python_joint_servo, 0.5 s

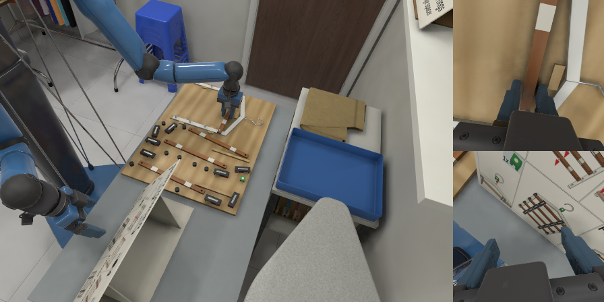R joints 30 -13 134 26 -111 -68, 365 -276 136, 33 29 -90, 75 -66 6, 94. L joints 18 22 77 0 -99 72, 546 366 32, -1 0 -100, 100 0 -1, 26. Torso joints 670. Base. Camera 770 -510 920, -14 60 -78, 94 33 8
right.servo_j([0.529, -0.221, 2.345, 0.459, -1.936, -1.186])
right.gripper.move(0.094)
left.servo_j([0.311, 0.387, 1.343, -0.005, -1.735, 1.258])
left.gripper.move(0.026)
torso.move(0.670)
base.move(0.000, 0.000, 0.000)

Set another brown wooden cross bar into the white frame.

left.servo_j([0.310, 0.390, 1.387, -0.003, -1.783, 1.252])
